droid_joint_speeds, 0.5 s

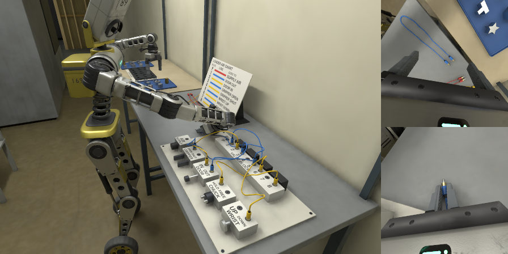R joints 68 17 -88 32 132 -95 60, 478 -105 895, -50 64 -59, 79 62 0, 12. L joints 106 106 -94 125 93 -102 -21, 260 440 1067, 0 0 -100, 64 77 0, 110. Torso joints 479. Base. Camera 282 -1121 1491, 12 86 -49, 99 -14 0

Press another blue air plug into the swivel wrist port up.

[0.14, 0.13, -0.14, 0.26, 0.16, 0.05, 0.13, 1.00, 0.01, 0.00, 0.01, 0.00, 0.01, -0.02, 0.00, 0.00, -0.005, 0.000, 0.000, 0.000]
